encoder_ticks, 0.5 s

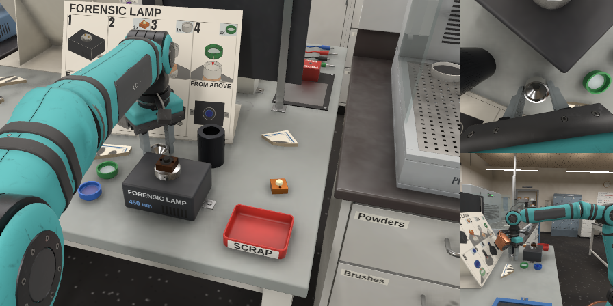R joints -32 13 86 0 81 -41, 674 388 22, 0 0 -100, -96 28 0, 43. Camera 156 -203 561, 65 50 -57, 62 -79 2
1680,2191,3031,2046,2969,1579,43

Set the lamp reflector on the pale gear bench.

1679,2192,3037,2046,2963,1577,59
